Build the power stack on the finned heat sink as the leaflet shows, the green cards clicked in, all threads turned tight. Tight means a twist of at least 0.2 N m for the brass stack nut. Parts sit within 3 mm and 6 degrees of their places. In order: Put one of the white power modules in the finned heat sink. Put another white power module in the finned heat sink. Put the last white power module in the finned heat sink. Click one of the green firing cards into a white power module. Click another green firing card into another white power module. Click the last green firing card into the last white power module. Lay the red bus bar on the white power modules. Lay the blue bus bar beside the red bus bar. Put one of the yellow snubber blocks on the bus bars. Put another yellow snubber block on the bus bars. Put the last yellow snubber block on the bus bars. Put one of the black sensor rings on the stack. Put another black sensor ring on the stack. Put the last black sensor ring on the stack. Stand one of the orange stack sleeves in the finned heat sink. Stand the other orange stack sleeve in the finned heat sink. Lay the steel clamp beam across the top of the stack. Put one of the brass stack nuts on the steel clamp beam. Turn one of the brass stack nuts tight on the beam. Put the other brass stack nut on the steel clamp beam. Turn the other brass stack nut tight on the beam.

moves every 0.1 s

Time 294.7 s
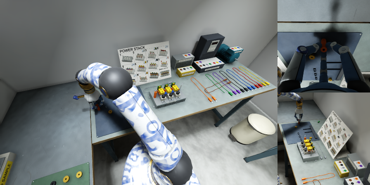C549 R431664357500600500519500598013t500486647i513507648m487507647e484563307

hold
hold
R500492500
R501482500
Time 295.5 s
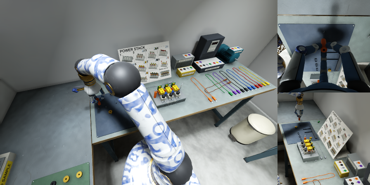C549 R438648359500600501519500598012t500486646i513507647m488507647e490557304

R551478513
R554484514
R555487514
R556488513
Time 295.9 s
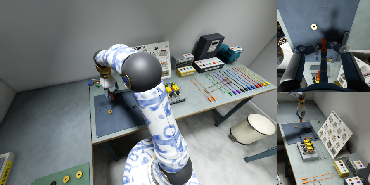C549 R461641364499600500519500598012t500486646i513507647m488507647e503549302

R556488513
R556488514
R556488514
R555488514
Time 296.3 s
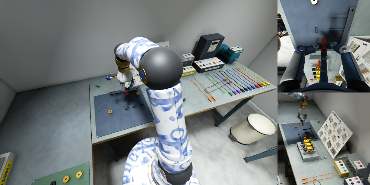C549 R484636370499600500519500598012t500486646i513507647m488507647e513544300

R555488513
R555489513
R555488514500500499500
R555488514
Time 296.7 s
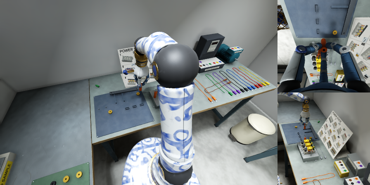C549 R507632376499600500519500598012t500486646i513507647m488507647e520543300

R555488514
R556488514
R556488514
R556489513
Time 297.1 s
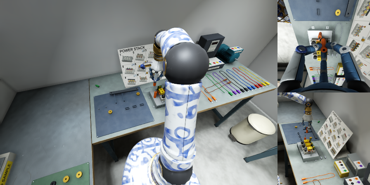C549 R530627382499600500519501598012t500486646i513507647m488507647e527543302

R555488513500499499500
R555488513
R555488514500500499500
R555489514
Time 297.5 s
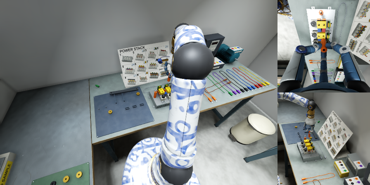C549 R553622388500600499519501598012t500486646i513507647m488507647e533546308

R556491514
R555495513
R546506511
R535517509
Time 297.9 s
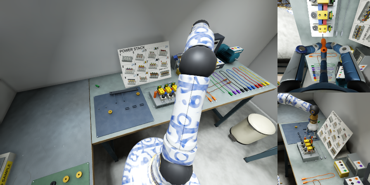C549 R573622393500600499519501598012t500486646i513507647m488507647e542553317

R519522505
R506520502
R499512500
hold
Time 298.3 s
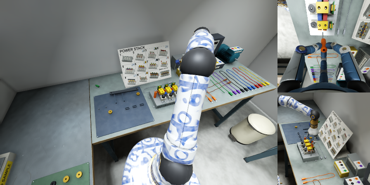C549 R577629394500600499519501598012t500486646i513507647m488507647e544555320

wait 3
R500500500
hold
hold
R502505497502500500500
R503509494503500500500
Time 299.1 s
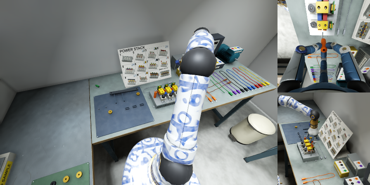C549 R577630393500600500519500598012t500486646i513507647m488507647e544555319

R502507495
hold
R500501500
hold
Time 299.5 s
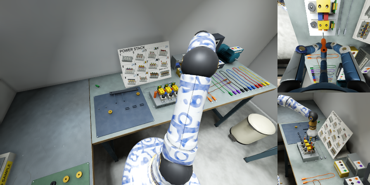C549 R577632392500600502519498598012t500486646i513507647m488507647e544554318

hold
hold
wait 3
R500502500
R500504499
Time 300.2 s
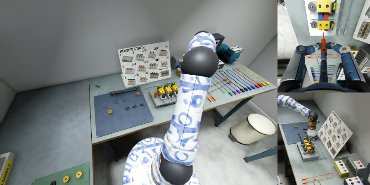C549 R577632392500600502519498598012t500486646i513507647m488507647e544554318

R500505499
R500504500
hold
R500501500
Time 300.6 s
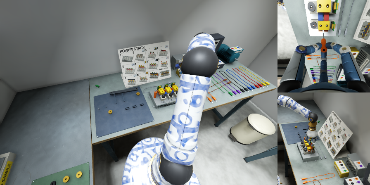C549 R577634392500600502519498598012t500486646i513507647m488507647e544554318

hold
hold
hold
R500507500
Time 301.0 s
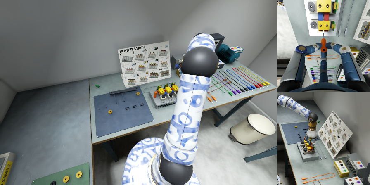C549 R577634392500600502519498598012t500486646i513507647m488507647e544554318

R500517500
R500527500
R500533500
R500533500
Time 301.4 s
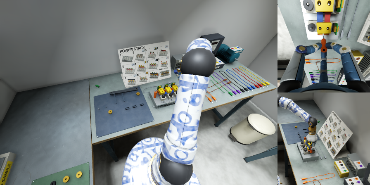C549 R577644392500600502519498598012t500486646i513507647m488507647e544556320

R500530500
R500522500t500501501i499500500m501500500
R500515500i498499500m501499500
R500507500t500502502i497499500m502499500
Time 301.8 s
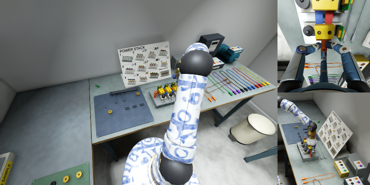C549 R577654392500600502519498598014t500485647i514508647m487508647e545558323

Rt500503500i495498499m503498499
Rt500504499i493497498m505497498
Rt500504497i492495496m506496497
hold
hold
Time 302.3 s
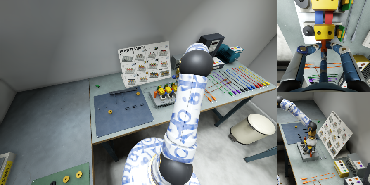C549 R577654392500600502519498598013t500486647i512508647m487507647e545558323

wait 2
Rt500501500i500500499m501500500
Rt500500501i499500500m501500500
Rt500499500i501500500m499500500
Rt500498500i501500500m498501500
Rt500498499i502501500
Rt500497500i502501500m497502500
Rt500496499i504502499m497502499
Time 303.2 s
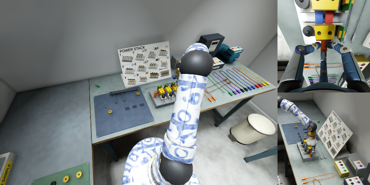C549 R577654392500600502519498598020t500482648i515509648m484509647e545558323

Rt500497499i503501499m498501499
Rt500499499i502501499
hold
R500497500
R500493500
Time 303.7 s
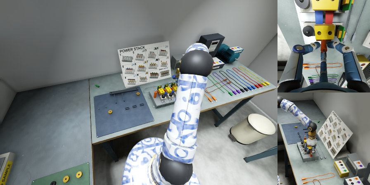C549 R577654392500600502519498598024t500480647i517510646m483509647e545558323

R500486500m501500500
R500479500i499500500
R497475500
R491475500
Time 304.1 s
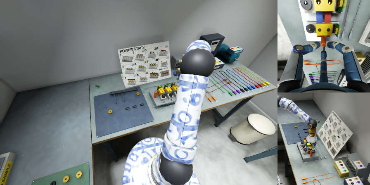C549 R577646392500600502519498598023t500480646i517510646m483509647e544556321

R487481501
R485490501
R488497501
hold
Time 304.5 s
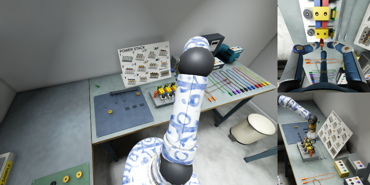C549 R572641392501600502519498598023t500480646i517510646m483509646e542554319

hold
hold
Rt500497501i503501501m497502501
Rt500482505i516509505m484509505
Rt500464505i535520505m465520505
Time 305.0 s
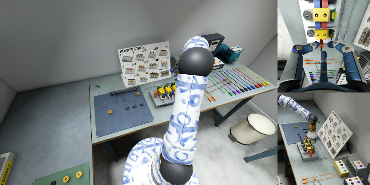C549 R571641392500600502519498598032t500475648i521512648m479512648e541554319

Rt500447500i546527500m454527500
Rt500457496i540523495m460523495
Rt500473494
hold
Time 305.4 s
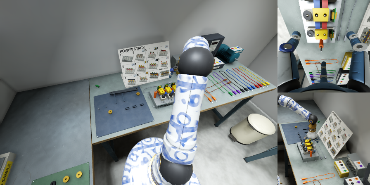C549 R571641392500600502519498598139t500422648i567539648m433539648e541554319

Ri504502499
hold
Rt500499500
hold
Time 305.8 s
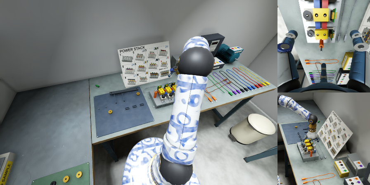C549 R571641392500600502519498598142t500418646i571541647m429541647e541554319

R500494500t500510500i495497500m505497500
R500484500500499500500t500513500i490494500m510494500
R495477501500498500500t500512500i490495500m510494500
R487475501500497501500t500508500i491495499m510495500
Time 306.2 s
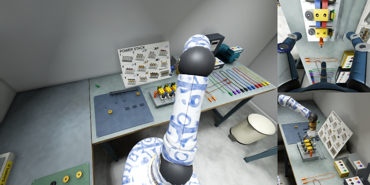C549 R571636392500600502517498598126t500430647i562536647m438535647e541553318

R477481502500497501500t500506500i491495499m510495500
R470491502500497501500t500505500i491494500m510494500
R466501502500497500500t500505500i490494500m510494500
R465505503500496500500t500506500i489494500m510494500
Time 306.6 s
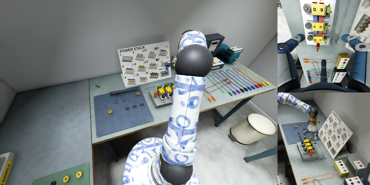C549 R559631393499600502513498599104t500437647i551530647m450529647e537551315

R465508503500496501500t500507500i490494500m510494500
R465509503499495501500t500508500i490494500m510494499
R466509503499495501500t500508500i490494495m510494494
R466509502500495501500t500509500i490494491m510494490
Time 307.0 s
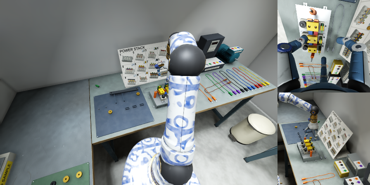C549 R545635394499600501506499600079t500446647i539522646m462522645e532551316

R465509502500495501500t500508500i490494488m511494488
R465509503500495501500t500510496i496498494m504498494
R465510503500495501500t500511492i496498494m504498495
R466509503500495501500t500512489i497498497
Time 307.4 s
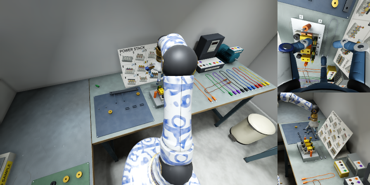C549 R530639395498600501499499600056t500459643i530517635m471517635e528552317

R466509502500495501500t500512491i496498498m503498498
R465509503500495501500t500515496i486492492m514492492
R465509503500495501500t500499500i500500499m500500499
R466509503500495501500t500498498m497502501
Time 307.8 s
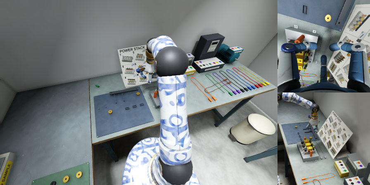C549 R516643396497600501492499600033t500473636i520512629m480512629e523554319

R466509503499495501500t500496497
R466509503499495501500
R466509503500495501500
R465509502500495501500i500500501
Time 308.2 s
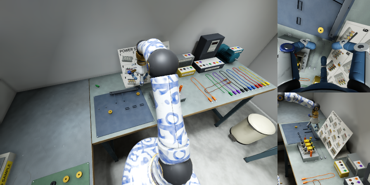C549 R501647398496600499485500599046t500469633i527516632m473516632e518558322

R466509502500495501500
R466509503500495501500
R466510503500495501500
R465511503500496501500
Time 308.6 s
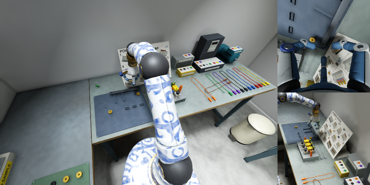C549 R487651399495600498478500597046t500469633i527515633m473516632e512562325

R466513503500496501500
R469515502500497501500
R473520502500497501500
R480526502500497501500
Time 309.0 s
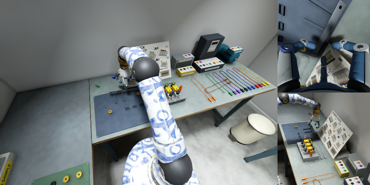C549 R474657400494600498473501596046t500469633i527515633m473516632e506569329

R487528501500497500500
R495526500
R499519500501499501500
R501509500
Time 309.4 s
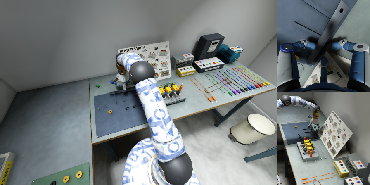C549 R471668400494600498470501595046t500469633i527515633m473516632e504574331

hold
hold
hold
hold
R502504498
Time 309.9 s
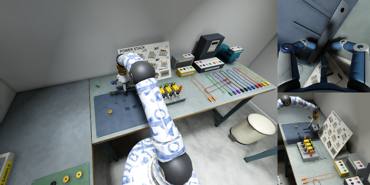C549 R471669400493600498470500595046t500469633i527515633m473516632e504574331

R503509497
R503513498
R502514499
R500513500
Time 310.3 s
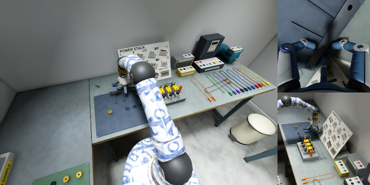C549 R472674399493600498470500595046t500469633i527515633m473516632e504575332

R500509500
hold
R500501500
R500500500
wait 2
Rt500504500i495497500m504497500
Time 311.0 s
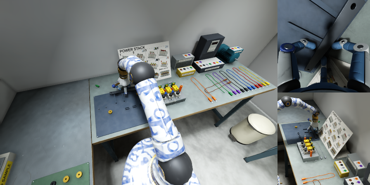C549 R472676399493600498470500595046t500469633i527515633m473516632e504576333

hold
Rt500503500m504497500
Rt500505500i495497500m504498500
Rt500505500i495497500m504498500
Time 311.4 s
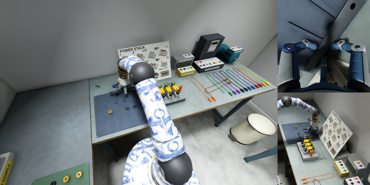C549 R472676399493600498470500595036t500473632i522513633m477513633e504576333

Rm500501500
Rt500498500i495497500m499500500
hold
Ri495496499m499500500
